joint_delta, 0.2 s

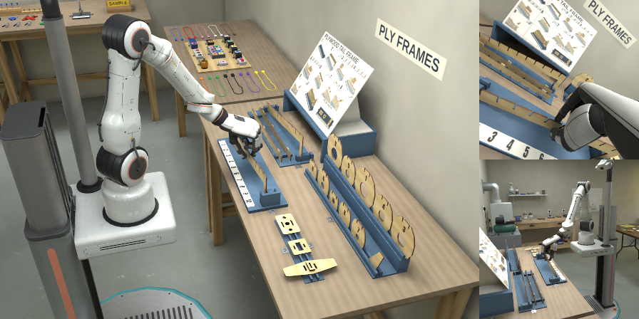R joints -40 7 137 -96 35 113, 504 231 90, 14 -2 -99, 99 -9 14, 3, tips 21 49 176, 22 84 178, 9 62 101, -14 57 88, -31 57 79. Torso joints 549. Base. Camera 101 -1164 1051, 21 80 -56, 97 -26 0

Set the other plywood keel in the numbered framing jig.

R500489499520501477501t500500500i500500500m500500503r500501505l501500502 B500500500
